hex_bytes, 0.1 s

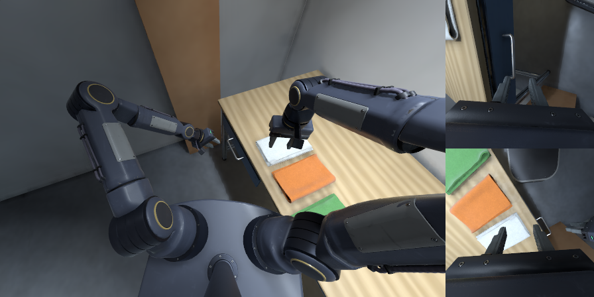R 196 494 298, 0 100 0, -99 0 10, 50. L -43 753 458, 54 82 21, -79 57 -22, 35. Base. Head 6 60. Camera 1555, 0 87 50, 100 0 0

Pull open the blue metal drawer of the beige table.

8008008008008008008AB8217FA8FD8927ED7C9AEC800800800800800
